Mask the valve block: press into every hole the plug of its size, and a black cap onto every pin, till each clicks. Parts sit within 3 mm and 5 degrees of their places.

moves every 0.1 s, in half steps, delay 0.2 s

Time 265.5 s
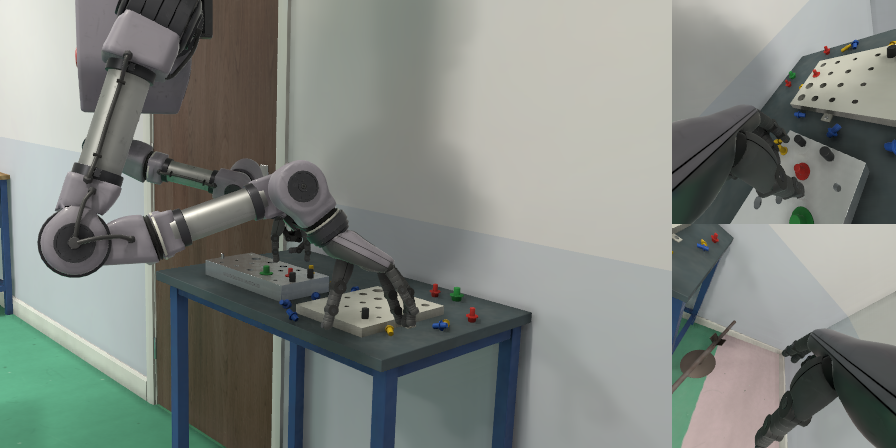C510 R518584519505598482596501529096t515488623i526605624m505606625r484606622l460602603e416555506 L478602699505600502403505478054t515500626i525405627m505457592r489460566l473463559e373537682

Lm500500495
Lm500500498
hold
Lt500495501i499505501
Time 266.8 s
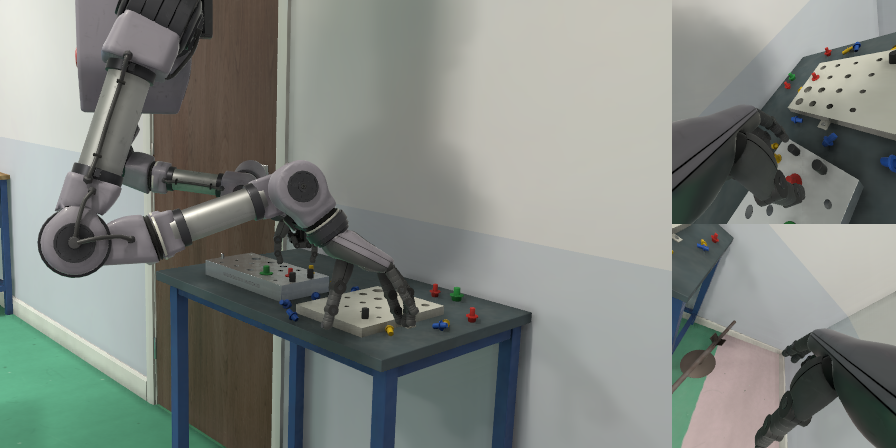C510 R518584519505598482596501529096t515488623i526605624m505606625r484606622l460602603e416555506 L483602693505600502404505474036t515488624i524418626m505456574r489460566l473463559e378546671

L526504469500494500500t500493500i499511500
L524506471500494500500t500493500i500505500
L523508476500494500500t500498500i500504500
L519514478498494501500t500497500
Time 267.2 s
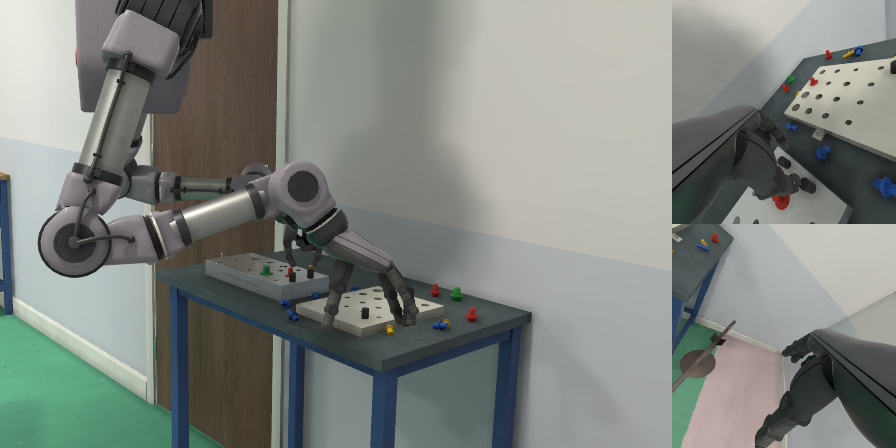C510 R518584519505598482596501529096t515488623i526605624m505606625r484606622l460602603e416555506 L488603687505600501405505469018t515478624i522432626m505456574r489460566l473463559e384554659

L516518480t500497499i499505499
L514520481500496500500t499500500i500500499
L515520483t500499500i500499500
L513520487500496500500
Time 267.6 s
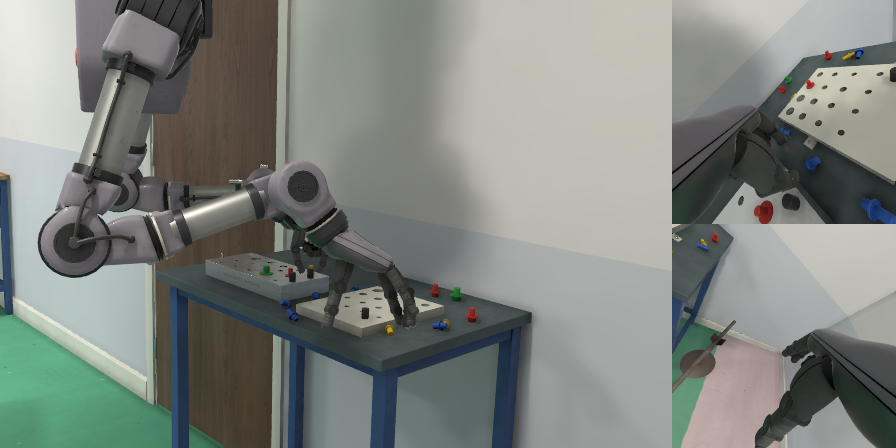C510 R518584519505598482596501529096t515488623i526605624m505606625r484606622l460602603e416555506 L492606683504600501406504466012t515473624i522436625m505456574r489460566l473463559e390557650

L508518490
L506518494
L504516495
L503516498
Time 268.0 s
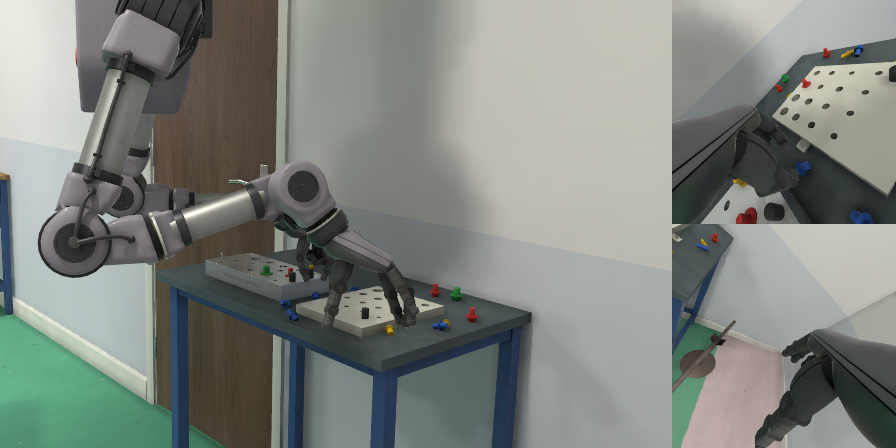C510 R518584519505598482596501529096t515488623i526605624m505606625r484606622l460602603e416555506 L494610680504600501407504464013t515473624i522434626m505456574r489460566l473463559e393559645

L502516496499498498500
L501512497
L502504499500500500500
hold
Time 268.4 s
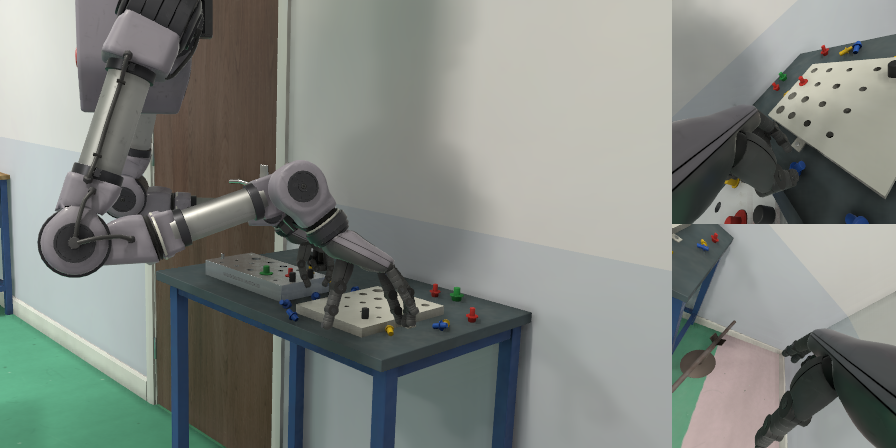C510 R518584519505598482596501529096t515488623i526605624m505606625r484606622l460602603e416555506 L495613680505600500407505463013t515473624i522434626m505456574r489460566l473463559e394559644

L500500500
hold
hold
hold
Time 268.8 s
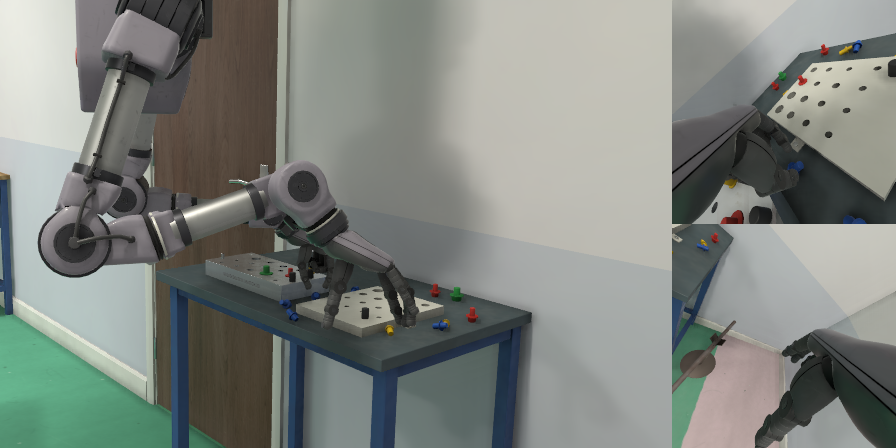C510 R518584519505598482596501529096t515488623i526605624m505606625r484606622l460602603e416555506 L495614679505600500407504463013t515473624i522434626m505456574r489460566l473463559e394559644

L498512501
L498524501
L498530501
L500526500500498500500
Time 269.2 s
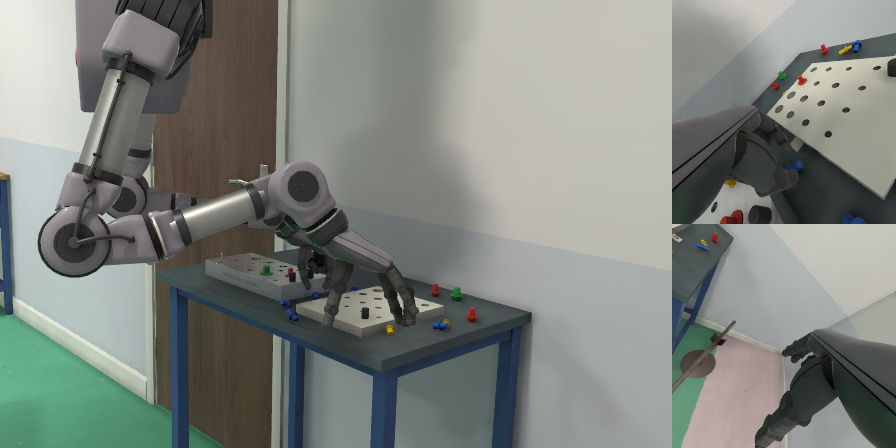C510 R518584519505598482596501529096t515488623i526605624m505606625r484606622l460602603e416555506 L495615680504600501407504463013t515473624i522434626m505456574r489460566l473463559e394559643

L500516500
hold
hold
Lt500499500i500502500
